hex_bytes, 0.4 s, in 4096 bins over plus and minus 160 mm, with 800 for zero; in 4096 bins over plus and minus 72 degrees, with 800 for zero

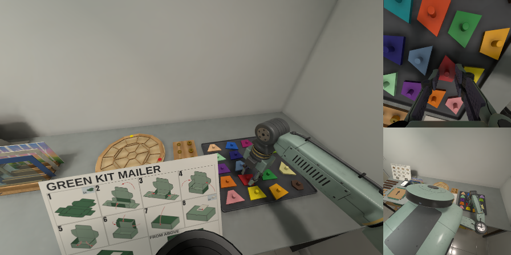R 238 511 303, 0 100 0, 52 0 -85, 34. Base. Camera 1353, 0 64 77, 100 0 0

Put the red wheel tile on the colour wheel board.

8027FE84E7FF7FF7FFFF5800800800
